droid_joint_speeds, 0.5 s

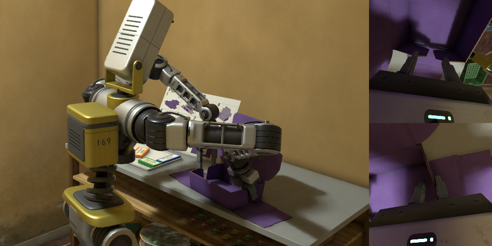R joints 93 44 -119 114 -130 58 -97, 470 -170 41, 46 3 -89, 7 -100 0, 25. L joints 111 15 -128 95 -70 57 -20, 440 61 86, 1 0 -100, -100 -3 -1, 58. Torso joints 426. Base. Camera -668 -1366 768, 55 79 -28, 83 -56 5

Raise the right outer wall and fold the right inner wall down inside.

[0.30, 0.28, 0.09, -0.06, 0.94, 0.26, -0.68, 1.00, -0.01, -0.01, -0.01, 0.00, -0.02, -0.02, 0.02, 0.59, 0.000, 0.000, 0.000, 0.000]
